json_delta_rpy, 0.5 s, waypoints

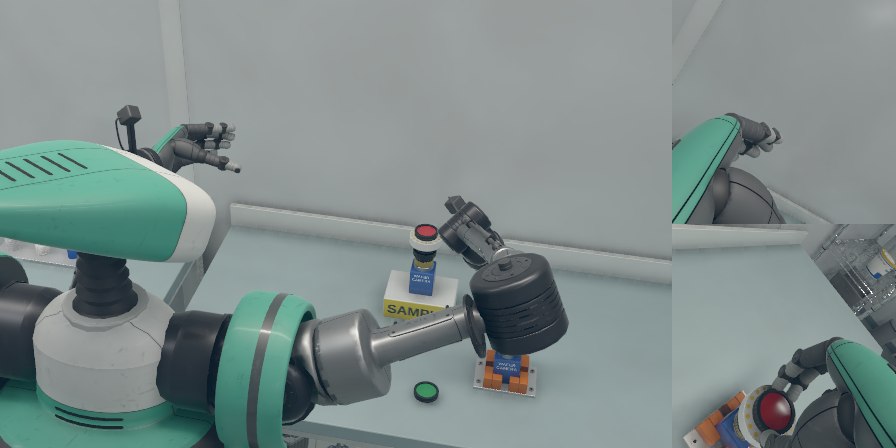R 454 -494 144, 0 -1 -100, 40 -92 1, 34, tips 14 22 124, 24 72 125, 6 70 124, -11 43 57, -22 42 52. L 483 -14 374, 38 -90 -20, -92 -38 -1, 96, tips 15 12 123, 21 -106 124, 4 -106 125, -13 -107 122, -28 -104 102. Base. Camera -754 -450 1126, 81 17 -57, 21 -98 1

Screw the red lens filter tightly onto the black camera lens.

{"right": {"position": {"x": 2.6, "y": 3.3, "z": 0.6}, "rotation": {"roll": -0.4, "pitch": -0.4, "yaw": -17.6}, "grip": 0.33, "thumb": {"thumb_x": -0.4, "thumb_y": 0.3, "thumb_z": -0.2}, "index": {"index_x": -0.2, "index_y": 0.2, "index_z": 0.0}, "middle": {"middle_x": -0.2, "middle_y": 0.7, "middle_z": 0.1}, "ring": {"ring_x": 0.0, "ring_y": 0.0, "ring_z": -0.7}, "little": {"little_x": 0.6, "little_y": -0.1, "little_z": 0.4}}, "left": {"position": {"x": 0.1, "y": 0.6, "z": 0.3}, "rotation": {"roll": -0.1, "pitch": 0.0, "yaw": -0.1}}}
